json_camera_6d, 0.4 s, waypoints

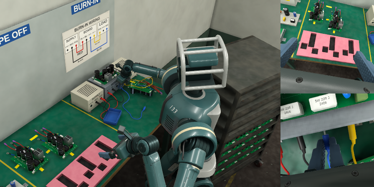R -137 -47 2082, -30 63 72, 56 -50 66, 10. L -115 211 1219, -69 14 71, 59 -47 66, 110. Base. Camera 2116, 6 -78 -62
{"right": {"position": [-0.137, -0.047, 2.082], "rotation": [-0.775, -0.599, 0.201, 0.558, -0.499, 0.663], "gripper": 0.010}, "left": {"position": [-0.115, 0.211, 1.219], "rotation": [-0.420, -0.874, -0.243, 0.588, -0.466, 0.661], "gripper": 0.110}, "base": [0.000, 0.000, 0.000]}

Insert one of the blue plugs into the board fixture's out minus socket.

{"right": {"position": [-0.157, -0.056, 2.091], "rotation": [-0.775, -0.600, 0.199, 0.557, -0.500, 0.664], "gripper": 0.000}, "left": {"position": [-0.115, 0.211, 1.220], "rotation": [-0.420, -0.874, -0.243, 0.588, -0.466, 0.661], "gripper": 0.110}, "base": [0.000, 0.000, -0.001]}
